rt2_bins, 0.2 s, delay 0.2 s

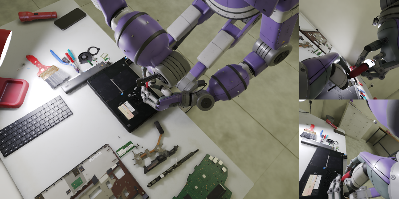R 360 68 157, 3 2 -100, -43 -90 -3, 13, tips 15 33 123, 24 59 124, 7 62 124, -10 42 57. L 366 63 106, 21 -98 -2, -98 -21 -5, 9, tips 16 -30 125, 21 -54 126, 4 -54 125, -10 -34 99. Base. Camera 655 340 788, -35 -30 -89, -76 65 8

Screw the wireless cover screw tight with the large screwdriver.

0 128 128 127 130 132 46 255 129 132 126 128 127 128 128 126 127 128 128 128 128 128 128 128 128 128 230 128 128 128 128 128 128 128 128 128 128 128 128 128 128 128
